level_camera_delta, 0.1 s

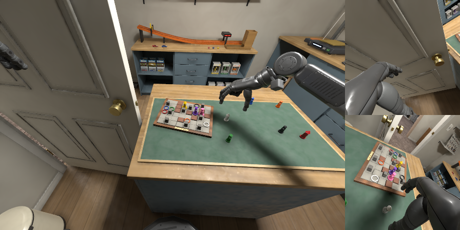R 270 359 436, 0 100 0, -85 0 53, 85, tips 16 -5 124, 23 95 126, 6 96 125, -10 40 66, -21 39 59. L -373 140 257, 0 100 0, 14 0 -99, 96, tips 15 12 123, 21 -106 124, 4 -106 125, -13 -107 122, -28 -104 102. Base. Camera 1330, 1 70 71, 100 -1 0

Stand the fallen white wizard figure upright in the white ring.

R500523500500502500480t499512500i500489500m500488500r500501499l500500500 L500500500 B500500500
